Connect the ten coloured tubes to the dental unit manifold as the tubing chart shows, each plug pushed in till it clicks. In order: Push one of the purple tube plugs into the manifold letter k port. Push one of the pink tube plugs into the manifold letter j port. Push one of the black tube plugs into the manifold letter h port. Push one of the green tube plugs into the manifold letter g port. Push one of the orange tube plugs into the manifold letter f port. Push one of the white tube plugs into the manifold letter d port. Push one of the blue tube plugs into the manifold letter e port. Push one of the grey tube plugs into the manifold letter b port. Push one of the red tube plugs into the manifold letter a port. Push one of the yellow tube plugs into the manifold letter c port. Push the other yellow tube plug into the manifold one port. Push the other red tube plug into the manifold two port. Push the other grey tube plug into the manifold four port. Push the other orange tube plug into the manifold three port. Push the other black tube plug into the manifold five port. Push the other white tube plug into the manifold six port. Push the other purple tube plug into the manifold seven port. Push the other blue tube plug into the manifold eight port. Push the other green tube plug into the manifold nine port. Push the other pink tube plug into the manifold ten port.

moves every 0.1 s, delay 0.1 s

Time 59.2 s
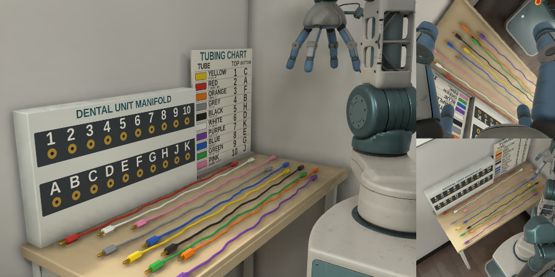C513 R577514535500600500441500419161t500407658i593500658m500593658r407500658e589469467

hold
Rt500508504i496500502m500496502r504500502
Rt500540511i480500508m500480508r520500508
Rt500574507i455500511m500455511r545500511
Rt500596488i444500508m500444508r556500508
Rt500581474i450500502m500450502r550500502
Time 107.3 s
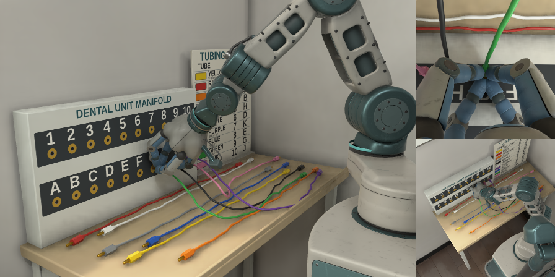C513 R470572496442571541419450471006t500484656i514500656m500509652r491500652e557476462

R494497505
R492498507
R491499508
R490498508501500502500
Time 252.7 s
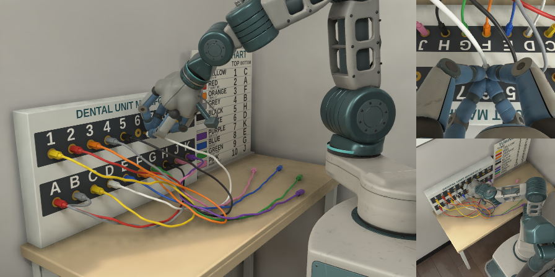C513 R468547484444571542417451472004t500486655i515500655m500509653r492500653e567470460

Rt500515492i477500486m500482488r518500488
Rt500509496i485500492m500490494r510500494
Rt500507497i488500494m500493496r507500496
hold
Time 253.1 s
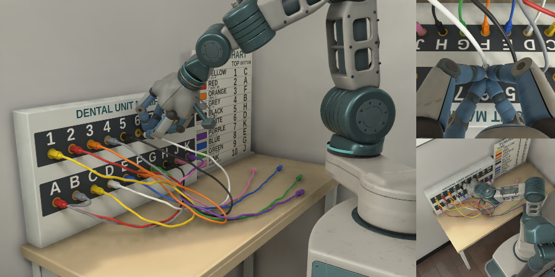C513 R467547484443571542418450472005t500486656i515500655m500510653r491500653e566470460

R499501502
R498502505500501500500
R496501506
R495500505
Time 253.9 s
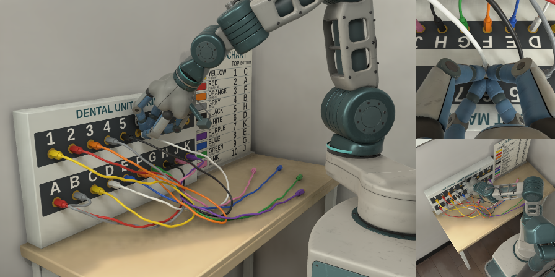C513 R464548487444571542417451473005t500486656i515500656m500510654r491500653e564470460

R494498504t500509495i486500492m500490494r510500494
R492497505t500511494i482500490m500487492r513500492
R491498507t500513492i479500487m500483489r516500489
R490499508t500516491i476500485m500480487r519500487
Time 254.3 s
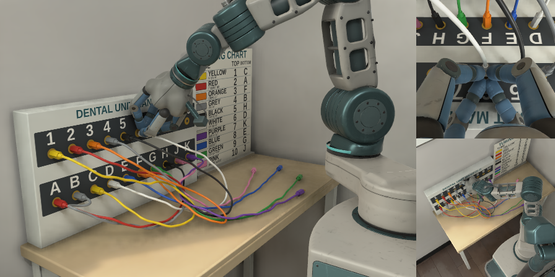C513 R463547488444572542417451473005t500486655i515500655m500510653r491500653e562470460

R491500508502500504500t500518489i473500482m500478484r522500484
R493500506506500509500t500520488i470500479m500475482r525500482
R496500504507501510500
hold
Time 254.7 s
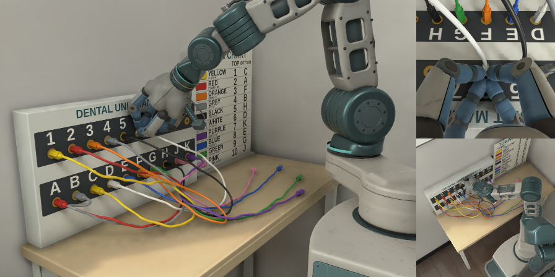C513 R462547488439564546421446470004t500486655i515500655m500509653r492500653e562471460

hold
R494499506501500502500
hold
R494499506502500503500
R495499506505500507500
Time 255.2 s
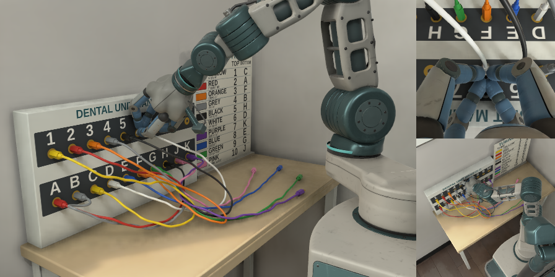C513 R462547488438564546421446470004t500486655i515500655m500509653r492500653e562471460

R495499506508500512500
R495499506507501510500
hold
hold
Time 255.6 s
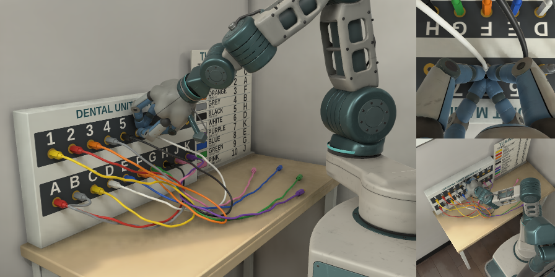C513 R462547488433555550426441466004t500486655i515500655m500509653r492500653e561471458

hold
R496499504t500518489i473500482m500479485r521500485
R499500501t500507496i487500492m500493495r507500495
R500501500t500494501i504500500m500510503r490500503
R501501500t500489502i510500502m500516504r483500504
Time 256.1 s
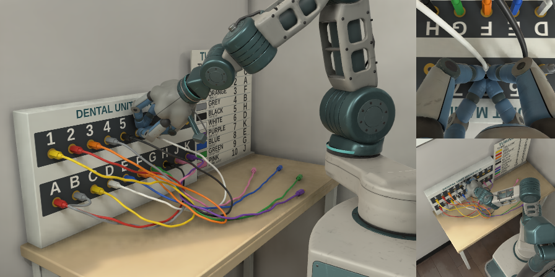C513 R462547488433554551427441466006t500485655i516500655m500510653r491500653e561471458

R503501499t500488502i511500503m500514504r485500504
R505500497t500490502i511500503
R509495496t500497501m500507502r494500502
R516492494t500501500i501500500m500503501r498500501
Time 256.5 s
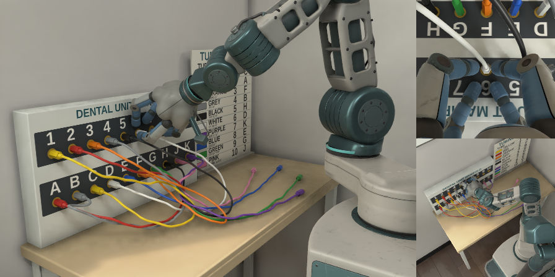C513 R464546487432553551427440466034t500472658i528500658m500525657r475500657e563470458

R532489494499503501500i498500499m500501500
R546487495499508501500
R558489500498516501500t500501500i498500500e530499506
R563494506497523501500e520500502
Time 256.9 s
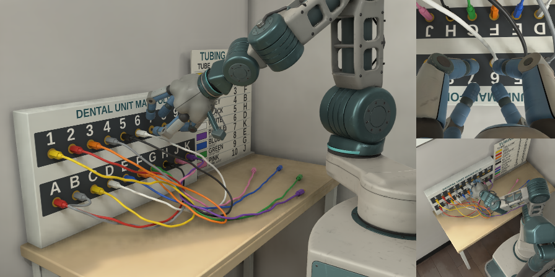C513 R479542485435553555426439472033t500474658i526500657m500526657r474500658e575469461

R565500510497528501500e511500497
R564504513496530501500e508501490
R563508515496532501500e507502487
R563512517496532500500e503501491
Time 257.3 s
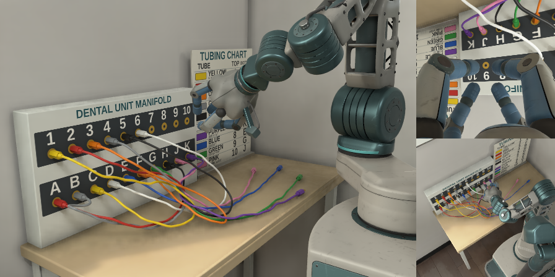C513 R506542489459555573423437505032t500475658i526500658m500526657r474500658e581469458

R561518518495532499500e501501495
R559522519494532499500
R558528520494532499500
R554534519494532499500
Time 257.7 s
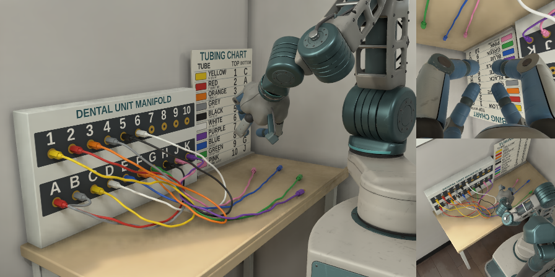C513 R532550497494561579434438542032t500475658i526500658m500526657r474500658e582470457

R547542518494532498500
R541547516493531498500
R530551512493528498500
R519550508493525499500
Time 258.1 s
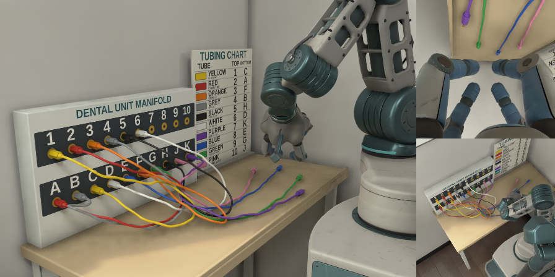C513 R552568504529567568459444572032t500475658i526500658m500526657r474500658e571474455

R509539504494518499500
R503525502496511500500
R501512500498505500500
hold
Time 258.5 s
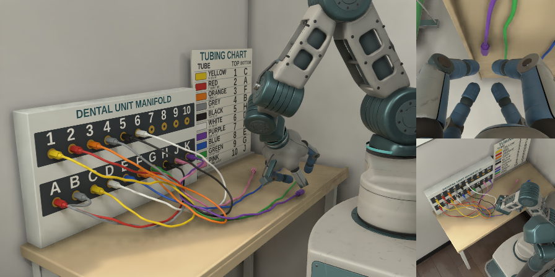C513 R557583505545570555477449583032t500475658i526500658m500526657r474500658e560480458

hold
hold
hold
R501507503
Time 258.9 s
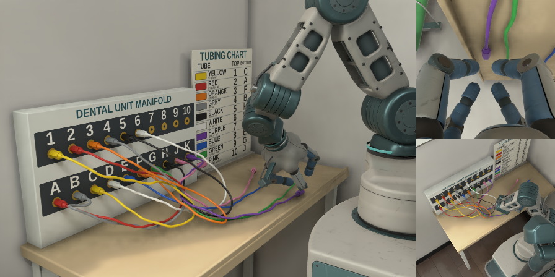C513 R557584505545570555477450583032t500475658i526500658m500526657r474500658e560480458

R504515506499500501500
R504517506
R504514504t500505500i495500500m500495500r506500500
R502509502500499500500
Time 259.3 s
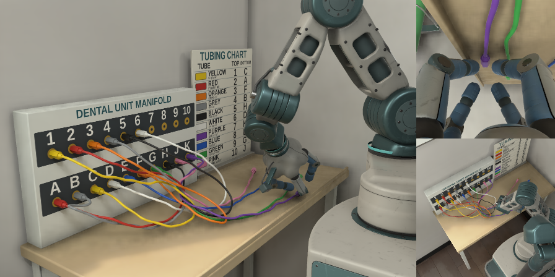C513 R558589507545571554478450584032t500475658i525500658m500526657r474500658e557483459

R501506501t500506500i494500500m500495500r506500500
R500504501t500504500i495500500m500495500r504500500
R500503501t500503499i494500498m500495498r506500498
Rt500509495i484500492m500485493r516500492
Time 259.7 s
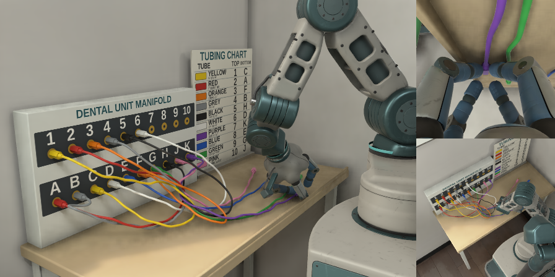C513 R558591507545571554477450584018t500482657i519500658m500519657r481500658e556484460

R500502500t500514492i477500487m500479488r522500487
R500502500t500511494i481500489m500485492r515500491
R500501500t500513494i479500488m500487492r513500492
R500498500t500519489i469500479m500477484r523500484
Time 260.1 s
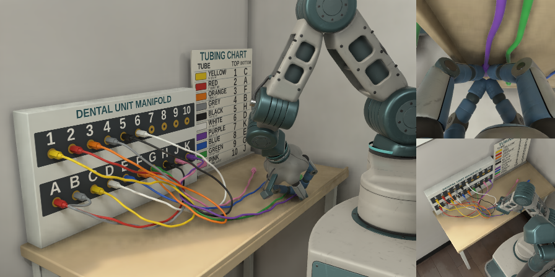C513 R558592507544571554477450584007t500485655i516500656m500510653r491500653e556484460

R500495500t500521488i467500478m500475483r525500483
R500491500i467500477m500476482r524500482
R499487499
R497479497500498500500
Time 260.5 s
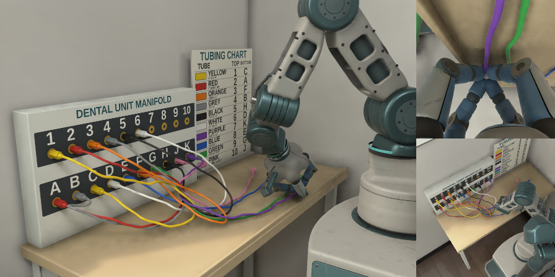C513 R558589507544571554477450584005t500486655i515500656m500510653r492500653e558482459

R494469494500495500500
R489458491500489500500
R483450489500484500500
R475447487501477499500
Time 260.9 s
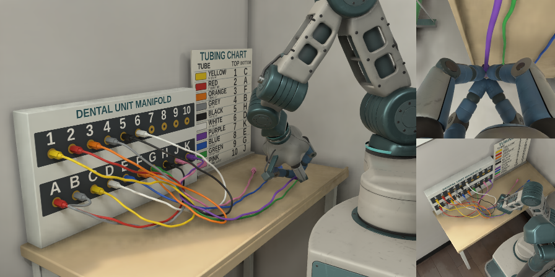C513 R554575505537572559468451581005t500486655i515500656m500510653r492500653e572473457

R468448485501471499500
R461453484501467499500
R455458484501464499500e522496511
R449465484501463499500
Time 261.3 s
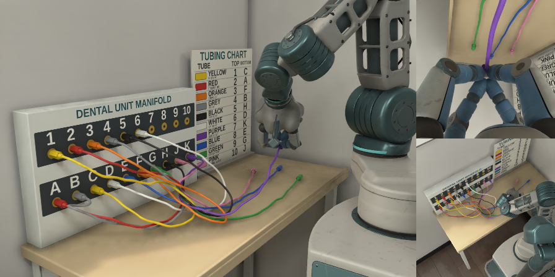C513 R539554499509572569437450560005t500486655i515500656m500510653r492500653e585469461

R446471485501463500500
R441479487501463500500
R439485490501463500500
R437492492501464500500
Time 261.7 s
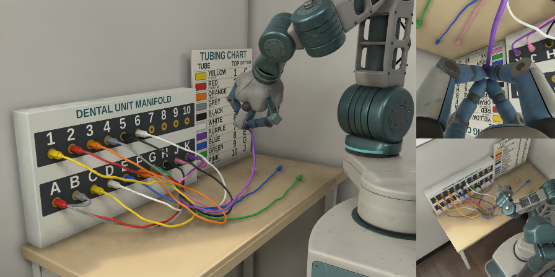C513 R515543493473572565415451519005t500486655i515500656m500510653r492500653e589469466

R436497494500467501500
R438503497500472501500
R442507501500478501500
R452510504500485501500
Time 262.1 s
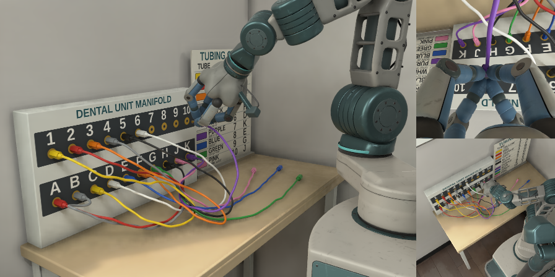C513 R489543491449572548414452482005t500486655i515500656m500510653r492500653e583469463

R463511506499490502500
R475509506
R485506505
R493503502
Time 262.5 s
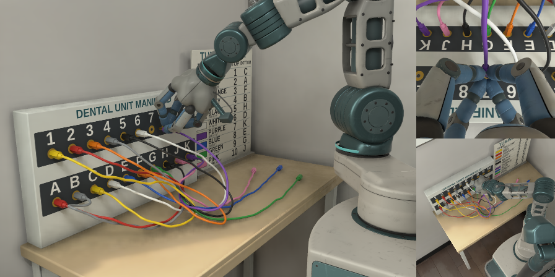C513 R475547493443571541418450473005t500486655i515500656m500510653r492500653e575469462

hold
R500500500
hold
hold
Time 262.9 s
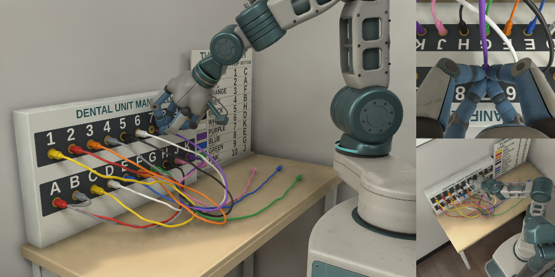C513 R474547494443571541418450472005t500486655i515500656m500510653r492500653e574469462

R497500502
R494501505
R494501505
R495500504
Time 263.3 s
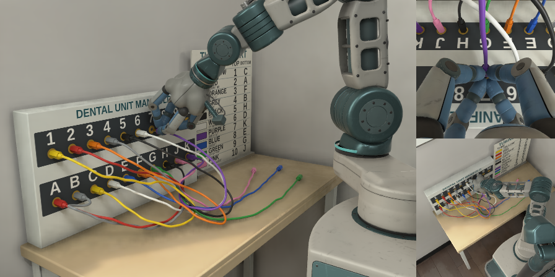C513 R472548495443571541418450472005t500486655i515500656m500510653r492500653e572470462

R496499503
R496500503
R496500503
R495498503
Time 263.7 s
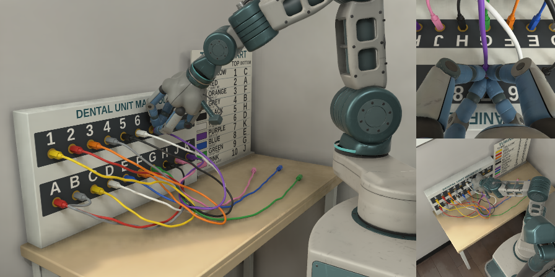C513 R470547496443571541418450472005t500486655i515500656m500510653r492500653e571470463

R493498505
R491498506
R490499507
R489499508502500502500
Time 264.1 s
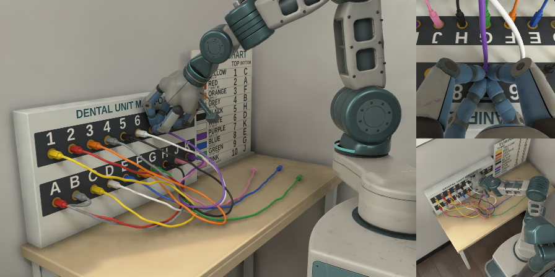C513 R468547498443572541418451472005t500486655i515500656m500510653r492500653e569470463

R491500507506500508500
R495500503510500514500
R495500504508500512500
hold
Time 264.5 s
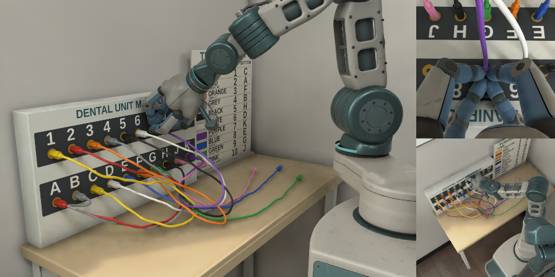C513 R468547498436561547424444468005t500485655i515500655m500509653r492500653e569470462

hold
R493499505
hold
R495499504t500518489i472500481m500479485r521500485
R497500502t500507495i486500491m500493495r506500495
R499500500t500494501i504500500m500509503r489500503
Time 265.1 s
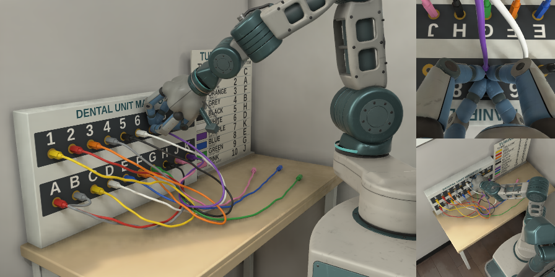C513 R468547498435560547424444468005t500485655i515500656m500510653r492500653e569470462

R500500499t500490502i511500502m500515505r483500505
R502501498t500489502i512500502
R503500498t500490502i511500502m500514504r486500504
R505497498t500495501i504500501m500512503r488500503
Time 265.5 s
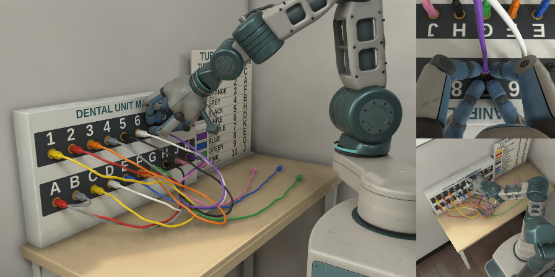C513 R469547497435559547425443467025t500475657i525500657m500519655r481500655e570470462

R511493497t500500501i500500501m500511503r489500503
R524490500500502500500t500503500i498500500m500508502
R541487508500505500500m500500501r500500501
R554488520499510501500m500496499r504500499
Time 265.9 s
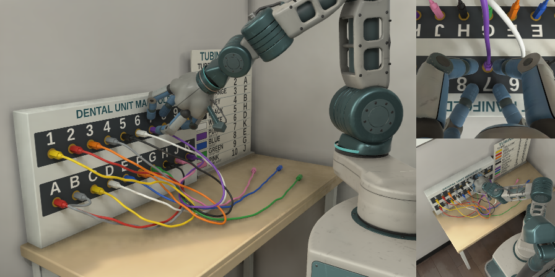C513 R476543497435559549424443468038t500474658i526500658m500530658r470500658e581469463

R559493531498516501500e542500500
R558498538497521500500e530500496
R558503542497525500500e519500493
R555507545497527500500
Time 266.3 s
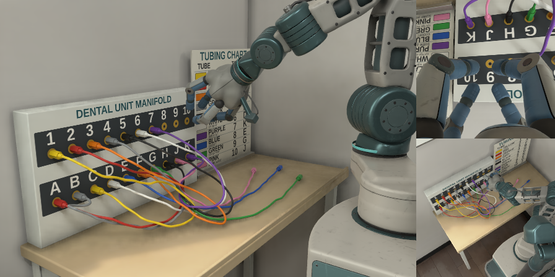C513 R501541510448560561420441489033t500475658i526500658m500526657r474500657e595469462

R553511547497527499500
R551514548497527499500
R549519548497527499500
R547523547497526499500
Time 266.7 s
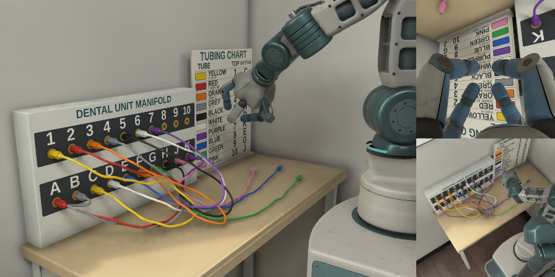C513 R527547532479564574423442527033t500475658i526500658m500526657r474500657e593469461

R545528547496526499500
R542536545496527499500
R538543542496527498500
R530549535497525498500
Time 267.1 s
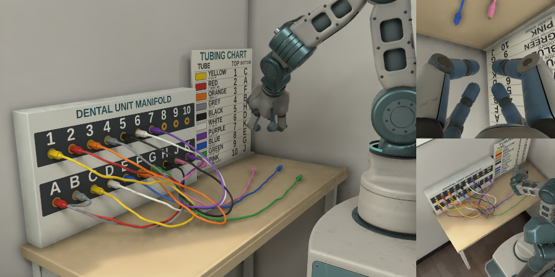C513 R544560549505568573437445555033t500475658i526500658m500526657r474500657e578473470

R521553526497523498500
R512548516498519498500
R504535507498513499500
R500520501499507499500
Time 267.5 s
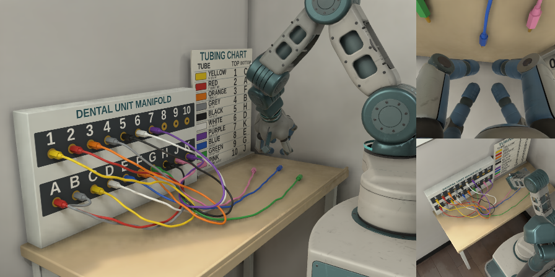C513 R553580559528570565455450574033t500475658i526500658m500526657r474500657e560483483

R500508500
R499502500
hold
hold
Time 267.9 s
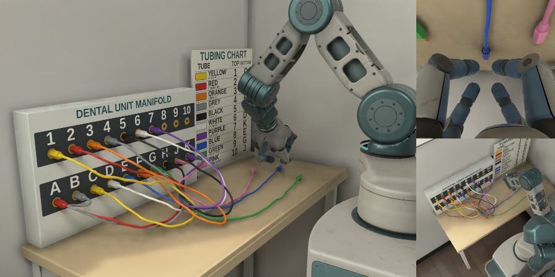C513 R553583559531571564458450576033t500475658i526500658m500526657r474500657e558484485

hold
R501508504500500501500e501507504
R503516507
R504518507
R502515505t500505500i495500500m500495500r505500500
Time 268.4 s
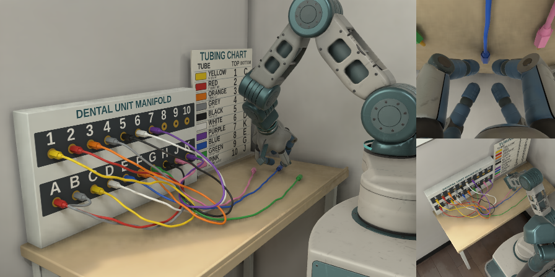C513 R554588561531571563458450576033t500475658i526500658m500526657r474500657e557488487

R501510503
R501506501t500505500i495500500m500495500r505500500
R500503500t500504500i495500500m500495500r505500500
R500503500t500505498i494500497m500494497r506500497
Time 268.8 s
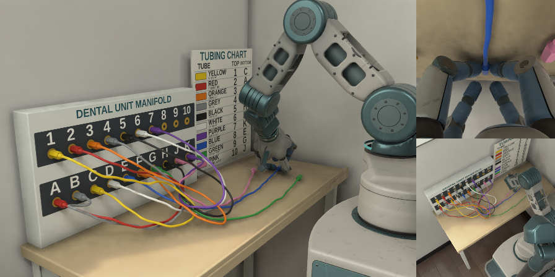C513 R554591562531571564458450576022t500480658i521500657m500521657r479500657e556489489

Rt500512494i483500492m500484492r516500492
Rt500518490i475500485m500476486r524500486
Rt500518491i474500485m500479488r521500488
Rt500520489i470500481m500480487r520500487
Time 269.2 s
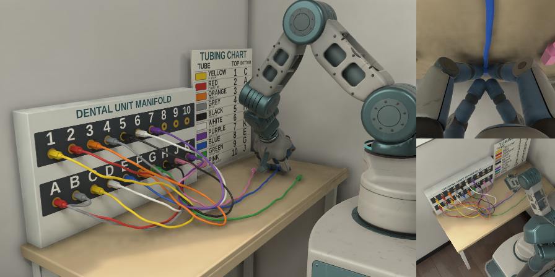C513 R554592562531571564458450576007t500484656i517500656m500509652r491500652e556490489

R500498500t500521487i468500478m500477484r522500484
R500495500t500521487i467500478r523500484
R499491499t500516491i474500484m500484489r516500489
R498488498t500510495i482500490m500492495r508500495
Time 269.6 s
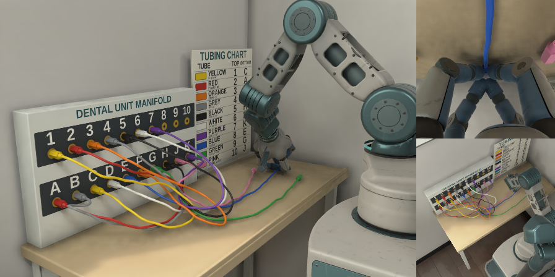C513 R554590562531571564458450576005t500485656i517500656m500509652r491500652e557488488

R496480495500499500500t500508496i485500492m500494497r506500497
R495472491500497500500
R491461485500493500500
R487454480500488500500t500511495i483500491m500491495r509500495
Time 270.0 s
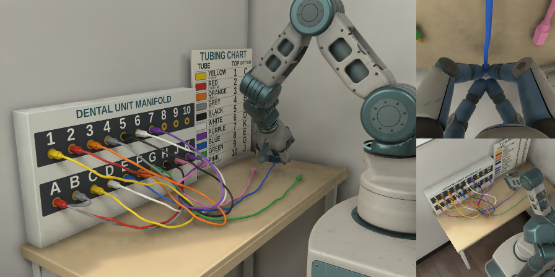C513 R552581559528571565456450574007t500484656i517500656m500510653r490500653e563481482

R482452474500483500500t500513494i479500489m500488493r512500493
R479453469500479500500t500515492i476500486m500485490r515500490
R475457465500476499500t500517490i472500483m500481488r518500488
R472462462500473499500t500520488i469500480m500479485r521500485
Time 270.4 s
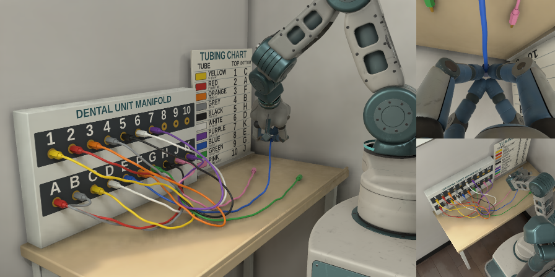C513 R544561548510571570438449560006t500485656i517500656m500509653r491500653e580471467

R468467460499472500500t500521487i467500477m500476483r524500483
R466471459499472500500
R463476458500472500500
R460481457500472500500
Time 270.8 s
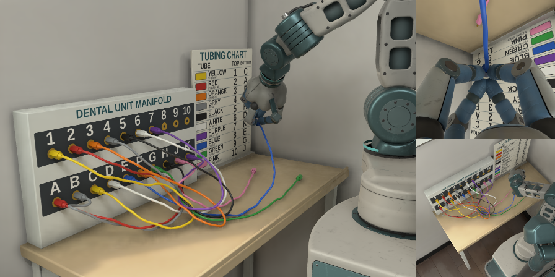C513 R529547531482571568419450531005t500485655i516500656m500509652r491500652e597469461

R458485458499472500500
R455489460499472500500
R452494462500474500500
R449499465500476500500
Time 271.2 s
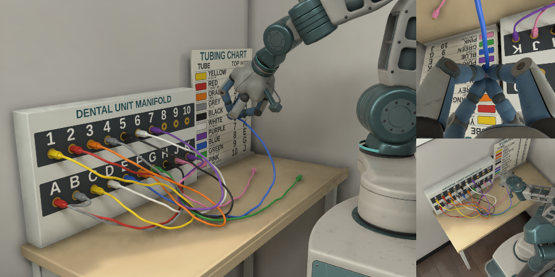C513 R511542513457571556413450497004t500485655i516500656m500509652r491500652e601470462

R448504471500480500500t500518489i470500480m500479485r520500485
R450508479499485500500t500519488i469500478m500478484r522500484
R457511489499490500500t500520488i467500477m500477483r523500483
R465512497500494501500
